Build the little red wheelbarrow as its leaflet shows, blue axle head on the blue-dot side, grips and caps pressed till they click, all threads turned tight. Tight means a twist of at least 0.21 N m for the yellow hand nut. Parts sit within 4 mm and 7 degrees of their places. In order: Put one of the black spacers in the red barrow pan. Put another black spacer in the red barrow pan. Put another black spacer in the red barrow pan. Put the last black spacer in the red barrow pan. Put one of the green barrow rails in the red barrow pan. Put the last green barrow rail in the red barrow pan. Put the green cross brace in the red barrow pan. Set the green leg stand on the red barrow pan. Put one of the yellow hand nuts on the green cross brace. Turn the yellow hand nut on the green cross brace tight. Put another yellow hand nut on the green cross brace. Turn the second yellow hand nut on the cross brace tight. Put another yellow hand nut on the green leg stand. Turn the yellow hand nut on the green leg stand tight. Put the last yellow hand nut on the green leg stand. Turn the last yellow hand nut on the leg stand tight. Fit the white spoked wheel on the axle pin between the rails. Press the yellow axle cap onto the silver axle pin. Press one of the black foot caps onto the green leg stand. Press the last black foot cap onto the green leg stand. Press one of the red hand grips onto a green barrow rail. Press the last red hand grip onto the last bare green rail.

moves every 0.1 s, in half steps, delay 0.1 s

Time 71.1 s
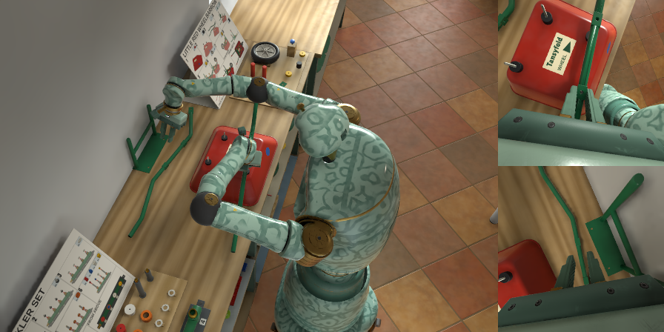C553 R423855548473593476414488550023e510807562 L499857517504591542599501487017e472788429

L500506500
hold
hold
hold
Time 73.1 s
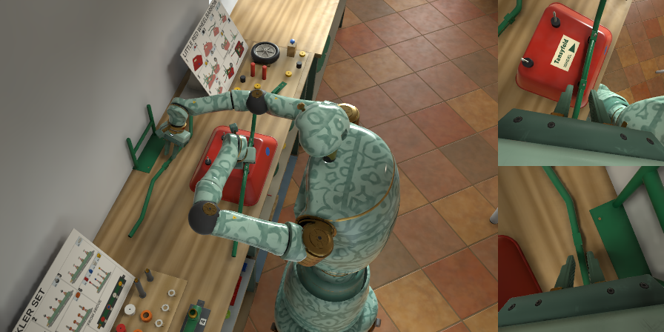C553 R423881548473593476414488550023e510821561 L492844510517589543598486489031e471788416

L430460427500496450500
L430462427497496449500
L430460425497496447500
L430460425495496447500
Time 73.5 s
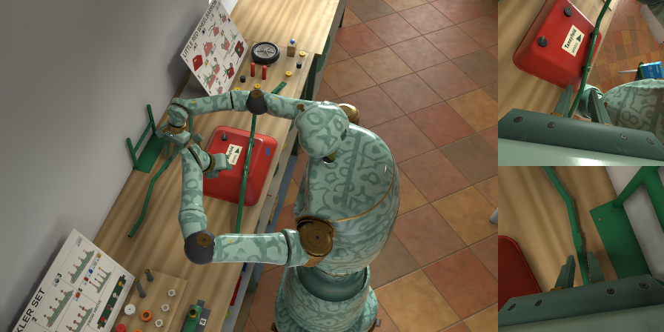C553 R423881548473593476414488550023e510821561 L477835494547577543587451493031e470797401

L428460425492498450500
L430462427492500450500
L440466437491500457500
L449470448492502465500
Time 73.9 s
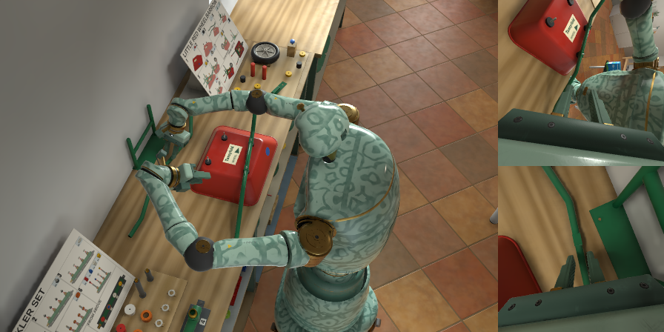C553 R423881548473593476414488550023e510821561 L462827479570559540565424498031e469799401

L473482471496502478500
L493496490
L501502498498500499500
hold
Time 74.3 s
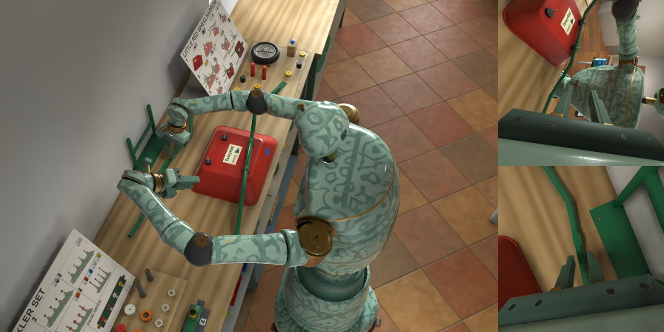C553 R423881548473593476414488550023e510821561 L458825475576552539557418499031e469799404

hold
R501514502500502500500
R499528502
R500530500
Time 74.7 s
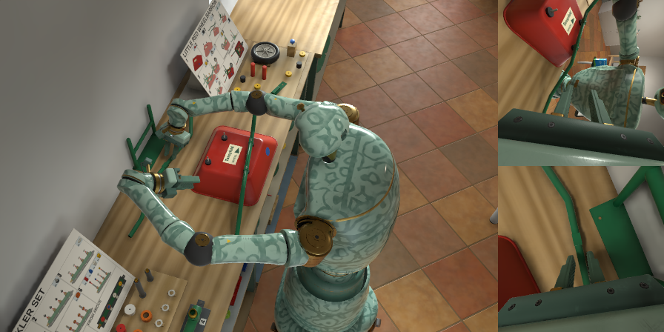C553 R423884548473593476414488550023e510823560 L458825475576553538557418499031e469799404

R500522500501500502500
R502514499
R500504500500500500477
hold
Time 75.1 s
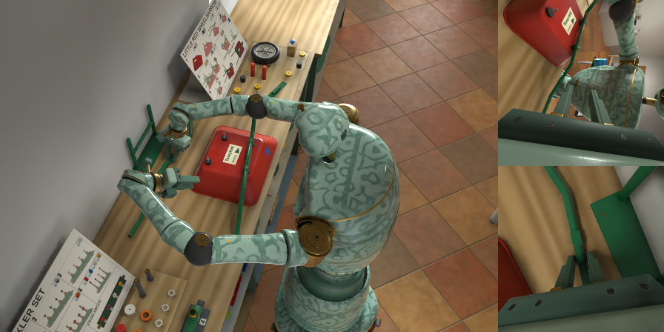C553 R423887548473593476414488550015e509825559 L458825475576553538557418499031e469799404

hold
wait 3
R502492499
R502460499
R502424499
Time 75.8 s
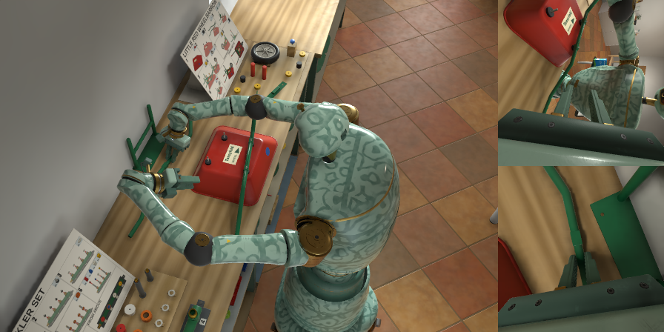C553 R423886548473594477414488550015e510823560 L458825475576553538557418499031e469799404

R506396498
R510384497499498502500
R523382493500494506500
R540390488499490511500
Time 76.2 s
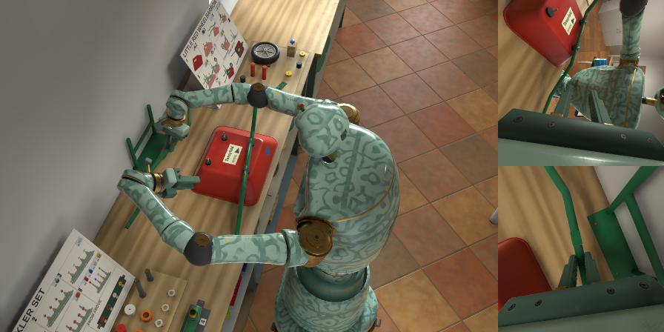C553 R424864548472593477414486550015e513810568 L458825475576553538557418499031e469799404

R563414481501484518500
R582438476501480525500
R595450470502476527500
R601452468504474528500
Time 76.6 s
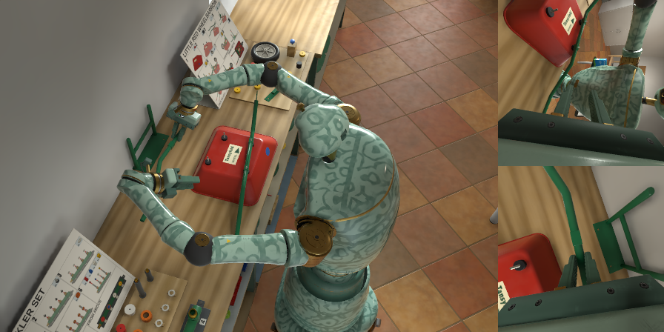C553 R438848543461588475412472539015e529804587 L458825475576553538557418499031e469799404

R603452467507474529500 L509498522
R607450466507474529500 L516496554
R605452469507476529500 L524494582
R603452467509476531500 L529494600e499494573
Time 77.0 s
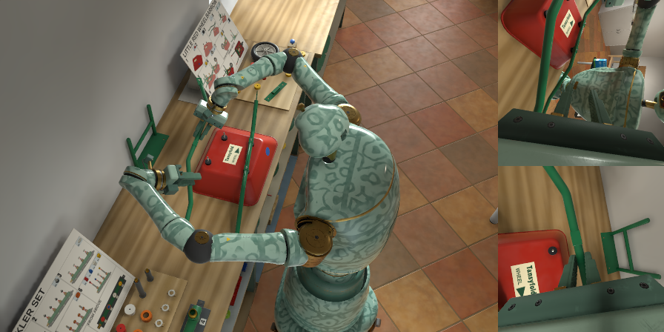C553 R460838536447580472415451520015e546803599 L460825483576553538557418499031e468799411

R593456470509478529500 L531496605
R580462474507482523500 L531496605
R553476482505490515500 L532500601
R521490492502496506500 L532502588
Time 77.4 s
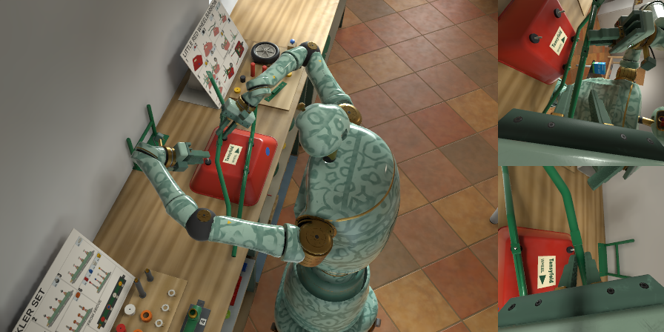C553 R478830530436571469425434505015e558802604 L467824505576553538557418499031e470799430

L533508563
L531514535
L520512513
L509504502
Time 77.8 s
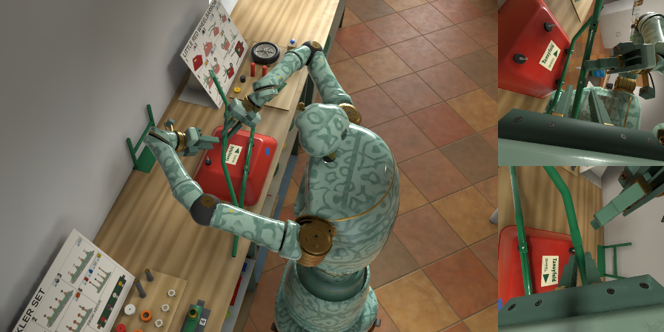C553 R479829530436570469425434504015e558802604 L473827517576553538557418499031e471801435

hold
R502498499498500501500
hold
hold
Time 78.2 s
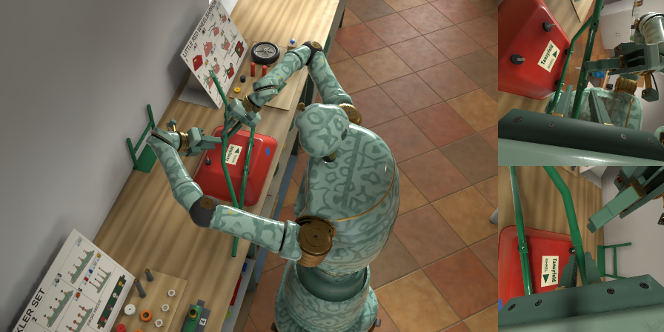C553 R479829530436570468425433504015e559802604 L473827517576553539557418499031e470801435

L512506505
L527516513501502498500
L534520515
L531520514
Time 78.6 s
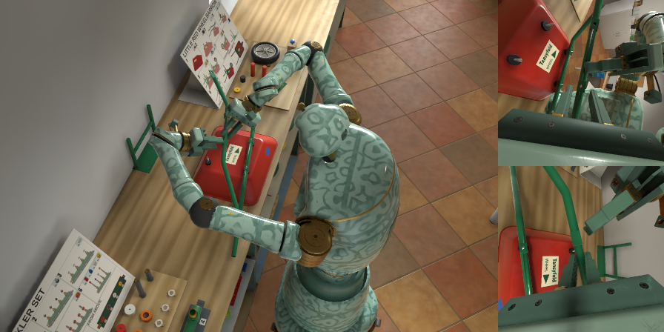C553 R479829530436570468425433504015e559802604 L477829519577552538556417498031e470803435

L519512507
L509504502499500498470
hold
hold
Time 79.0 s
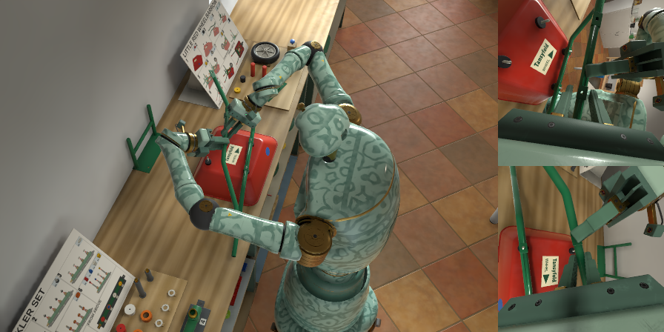C553 R479829530436570468425433504015e559802604 L480832520577551538556417498017e470805435

hold
hold
hold
R502498499501500502517
hold
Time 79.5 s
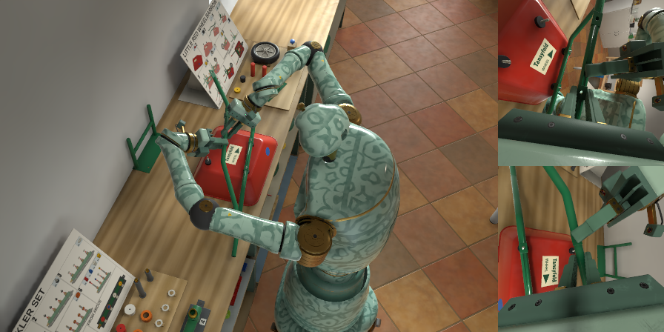C553 R479829530436570469426433504031e559802604 L480832520577551538556417498017e470805435

hold
hold
R507494502
R522476510
R536460516
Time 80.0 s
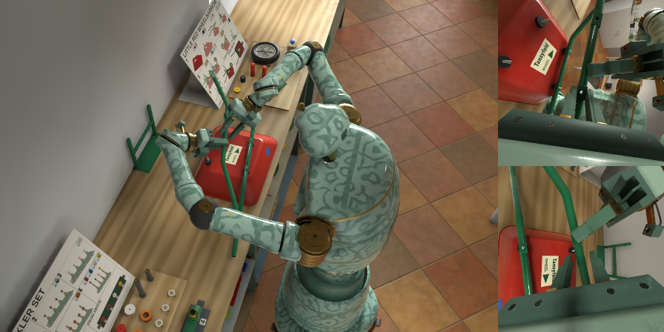C553 R480828530435570469426433504032e561801604 L480832520577551538556417498017e470805435

R541458517e542482508
R534456515 L497502503505502511500
R529438514 L478518511516510541500
R521422523499500496500 L461530518524518568500
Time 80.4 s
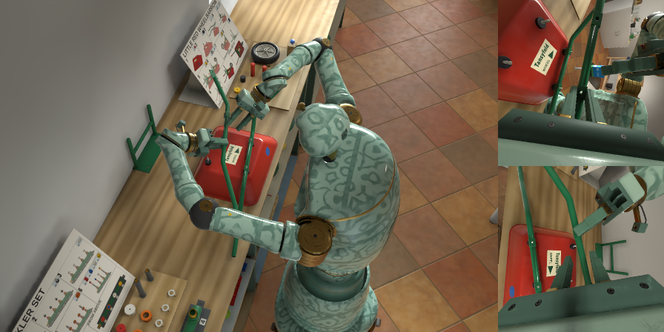C553 R488818534435569469426433504032e569798605 L479833521574555539561421495017e470803435

R498420551500502494500 L454534520523524579500
R473434579499506490500 L450536521517528580500
R451460596498508486500 L447538520511530580500
R437480604497510484497 L453542518509530572500
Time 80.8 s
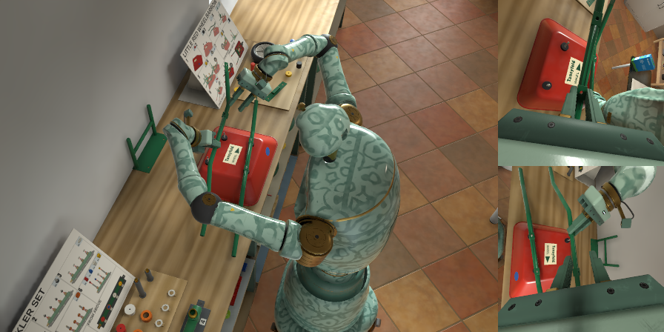C553 R486803547438573470423437507032e570795605 L469841525541583538590470469017e472796437

R434494607497512484500 L468554512506522550500
R439500610498512486500 L483560505502510527500
R449502615499514484500 L494550500
R463502621501516481500 L499530498501500502500
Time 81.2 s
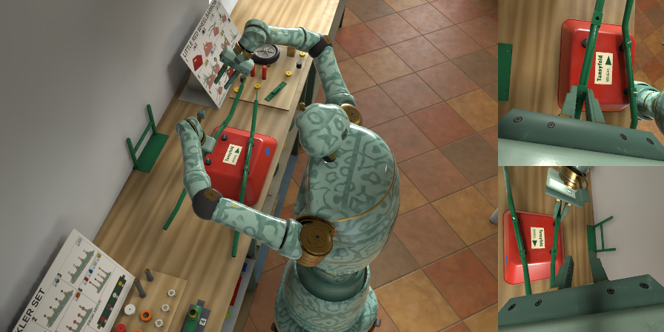C553 R473802570446579472416447514029e563793603 L463852528518591536590500456017e472798438

R481502627501518481500 L501512498
R500502627500518479500e479474485
R521504627501520477500e485468486 L502498499e501494502
R541502624503520476500 Le502490501
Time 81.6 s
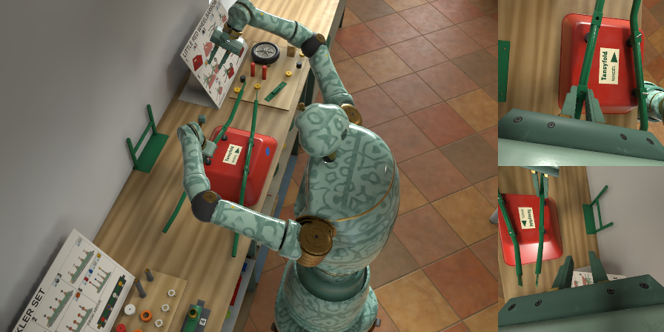C553 R471803597455586476411461525029e559788600 L463855528518591537590500456017e472799438

R563502615503520476500
R581502603502520479500
R596502593503518480500
R607502579504516480500
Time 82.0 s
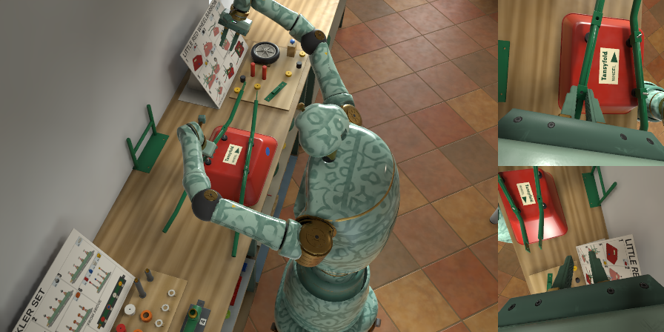C553 R485803621467593482411475538029e562784600 L463855528518591537590500456017e472798438

R615502564505516482500
R620506554503514482500
R622520547503514482500
R614542541504514484500
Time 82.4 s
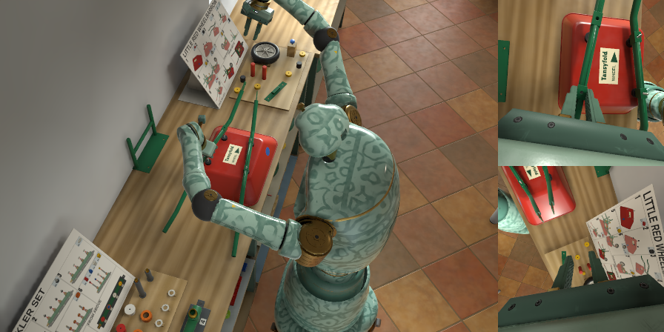C553 R509805634476596487413485547029e576785603 L463855528518591537590500456017e472798438

R598570534504514484500
R579594527502512485500e558576518
R554612520502510487500
R533624511503510489500
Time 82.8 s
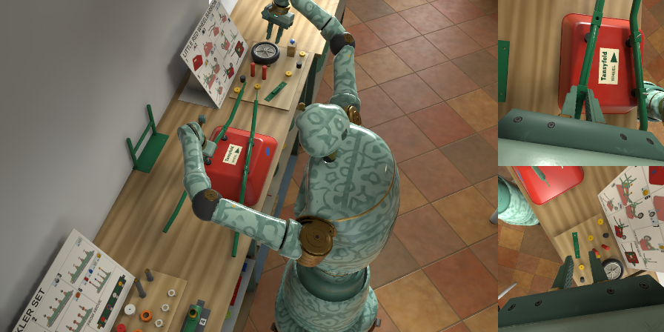C553 R528821640484598490417492555029e590800606 L463855528518591537590500456017e472798438

R516624504503508491500
R508626500502506493500
R504624501501506496500
R504624501501506496500
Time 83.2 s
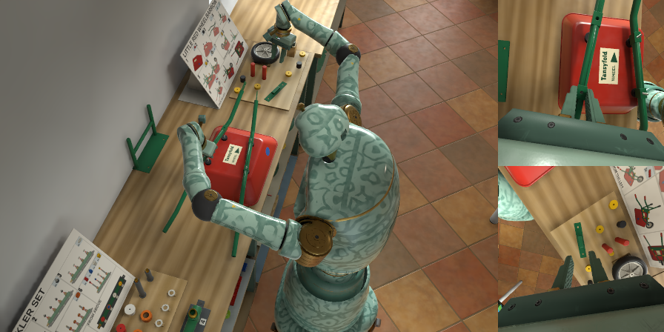C553 R531849642491599493419497559029e596810606 L463855528518591537590500456017e472798438

R502622499503506495500
R501614498
R502594499502502499500
R502568499500502500500
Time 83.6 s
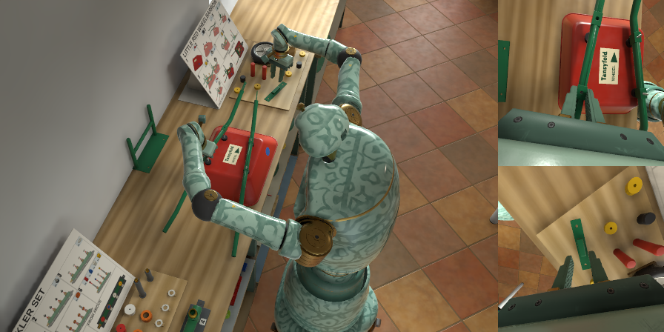C553 R531874642494600494421499561029e596813606 L463855528518591537590500456017e472798438

R500534500
hold
hold
hold
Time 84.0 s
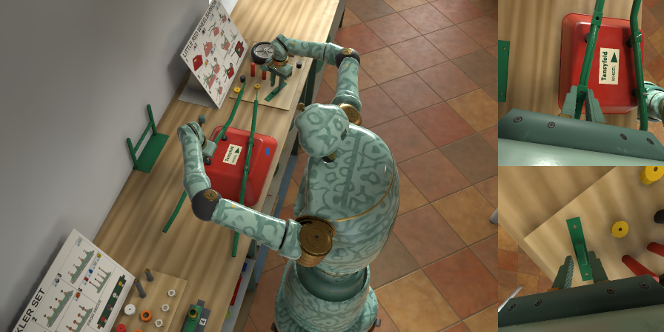C553 R531881642494600494422499562029e595813607 L463855528518591537590500456017e472798438

hold
hold
R499498498
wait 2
L499508498
L499516498501498502500
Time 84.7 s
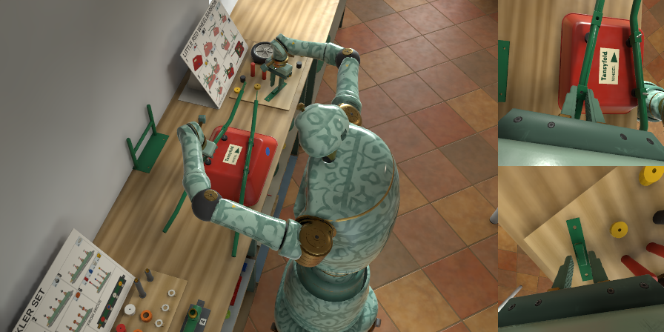C553 R531881642494600494422499562029e595813607 L463855528518591537590500456017e472798438

L499518498
L499512498
hold
L502500499
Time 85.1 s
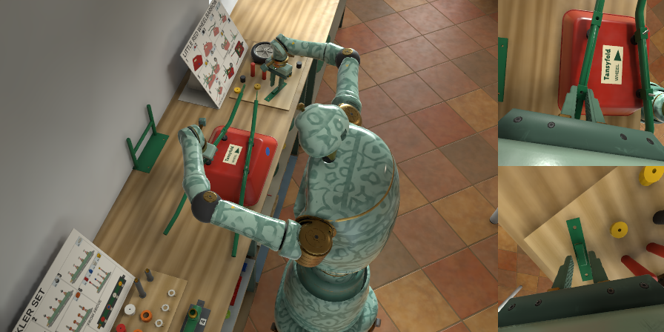C553 R531881642494600494422499562029e595813607 L463859527517591537590501457017e471800437

L502498499
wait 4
L501496498
hold
hold
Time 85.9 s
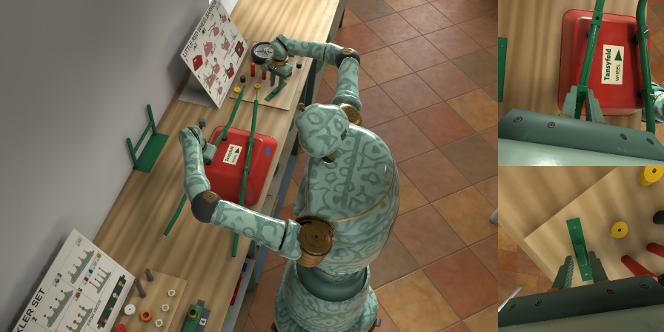C553 R531881642494600494422499562029e595813607 L463859527517591537590501457017e471800437

hold
L500510500
L500522500
L500526500
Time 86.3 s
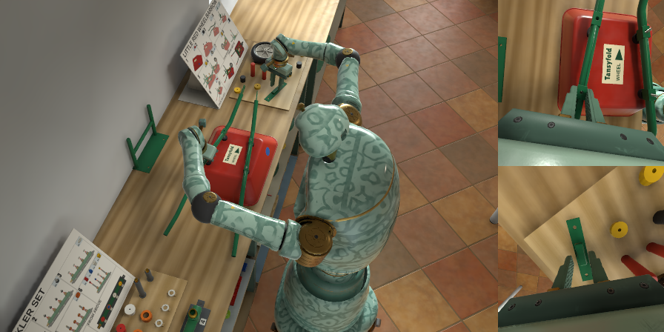C553 R531881642494600494422499562029e595813607 L463862527517591537590501457017e471801438

L500518500
L500508500
L501502498498500501514
hold
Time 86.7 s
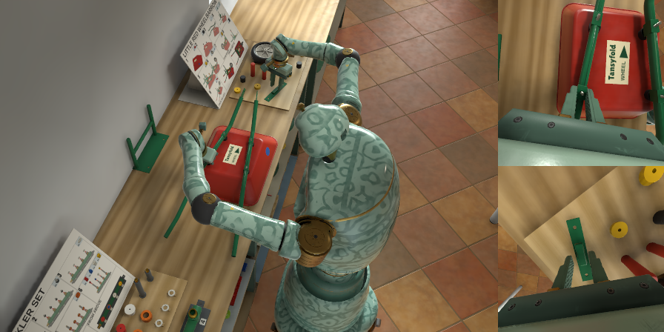C553 R531881642494600494422499562029e595813607 L463865527517592537590501457030e471803438

L500498500
hold
L502492499
L501460498
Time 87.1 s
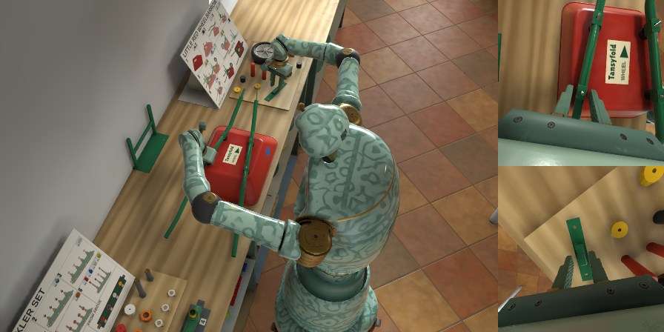C553 R531881642494600494422499562029e595813607 L463864528517592536590500457031e471802438

L502426491
L497414461500498500500
L491426428500496500500
L486448398502496499500
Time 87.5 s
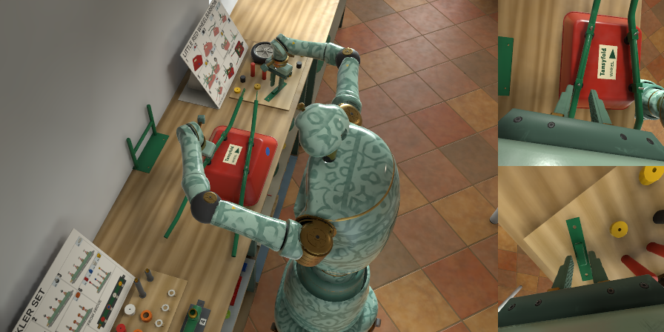C553 R531881642494600494422499562029e595813607 L462848520516592537591501458031e471793430

L486472381501496498500
L484484375499496498500
L485488377499494498500
L485488377499494498500
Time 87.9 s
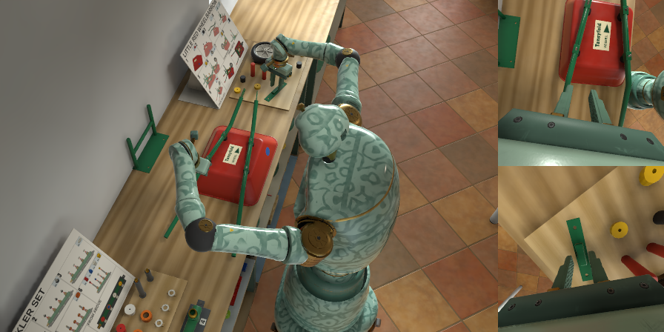C553 R531881642494600494422499562029e595813607 L458843495515591539593501462031e471791404

L484490375499496498500
L485490373499496498500e536496396
L486488375499496498500e540500403
L487488377498494499500
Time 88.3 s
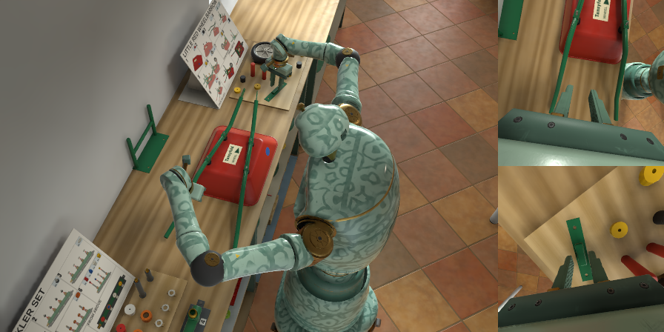C553 R531881642494600494422499562029e595813607 L455841468514591540594501465031e478791381

L484492375498494499500
L484490375499496498500
L485488379499496498500
L487490393499496498500
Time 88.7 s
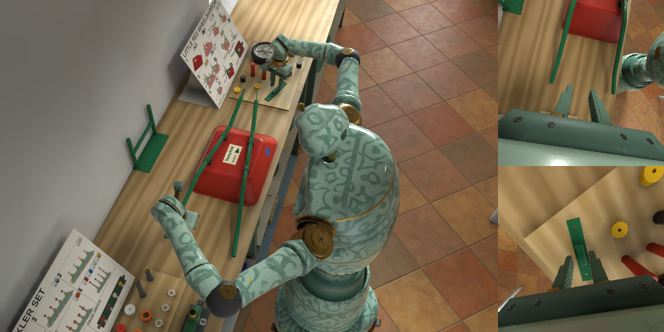C553 R531881642494600494422499562029e595813607 L452838442513590541595501469031e489795363

L489492414
L493498448498498499500
L499500482
hold
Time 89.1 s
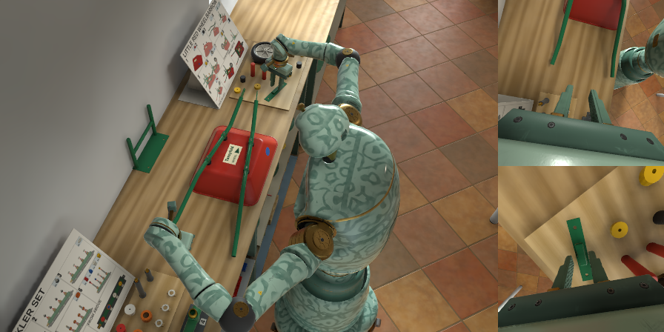C553 R531881642494600494422499562029e595813607 L450837430513590541596500471031e494797357

hold
hold
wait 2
L499502498
hold
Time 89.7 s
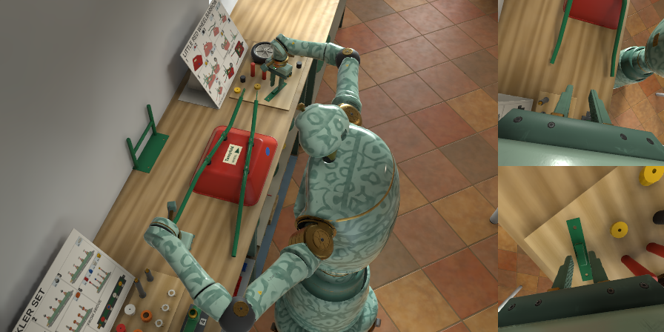C553 R531881642494600494422499562029e595813607 L450838430513591540596500471031e493797357

hold
hold
R500520500
R500538500
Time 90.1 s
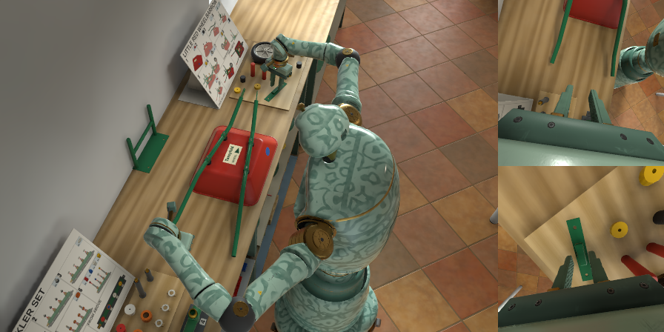C553 R531881642494600494422499562029e594813607 L450838430513591540596499471031e493797357

R502530501
R502510501502500499471
L502498499
hold
